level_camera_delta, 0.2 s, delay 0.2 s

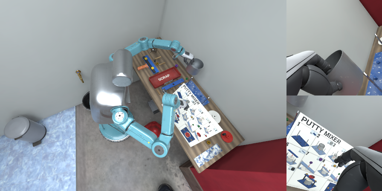R 296 832 343, 0 100 0, 99 0 16, 96, tips 15 -12 123, 21 106 124, 4 106 125. L 465 867 774, 35 94 -7, -92 35 19, 0, tips 16 -41 123, 21 -52 125, 4 -53 125. Base. Camera 1107, 7 88 46, 100 -8 0

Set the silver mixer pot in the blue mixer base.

R500500500500500500500 L539501408499513499501t507456469i497533478m501520487
